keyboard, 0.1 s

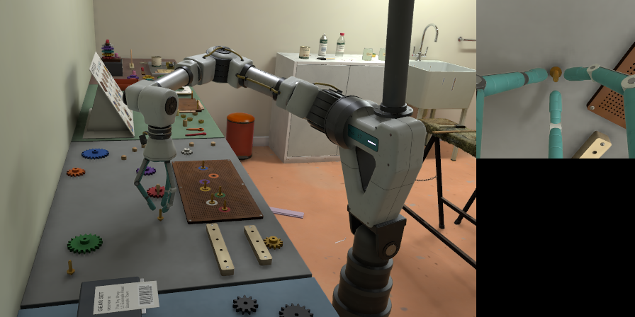R -180 577 1058, 0 100 0, 97 0 24, 24, tips 0 -18 200, 16 9 199, -16 9 200. Base. Camera 625, 2 37 93, 100 -6 0

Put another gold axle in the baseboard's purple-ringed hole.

> f5 x1
